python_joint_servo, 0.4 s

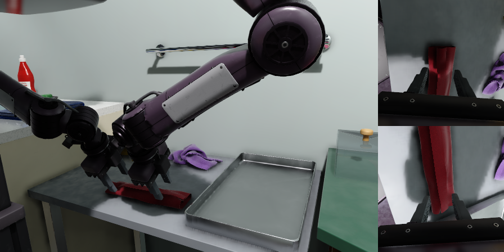R joints 21 33 -99 98 28 -64 -17, 302 -63 776, 47 -1 -88, 88 0 47, 42. L joints 11 36 -89 99 32 -59 -29, 302 83 773, 47 0 -88, 88 0 47, 51. Torso joints 870. Base. Camera -257 -432 1104, 86 44 -25, 44 -90 -4
right.servo_j([0.368, 0.577, -1.732, 1.708, 0.492, -1.114, -0.305])
right.gripper.move(0.042)
left.servo_j([0.197, 0.623, -1.546, 1.724, 0.559, -1.026, -0.513])
left.gripper.move(0.051)
torso.move(0.870)
base.move(0.000, 0.000, 0.000)

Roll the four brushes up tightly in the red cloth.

right.servo_j([0.218, 0.596, -1.423, 1.731, 0.128, -1.119, -0.237])
right.gripper.move(0.051)
left.servo_j([0.099, 0.629, -1.305, 1.751, 0.211, -1.072, -0.408])
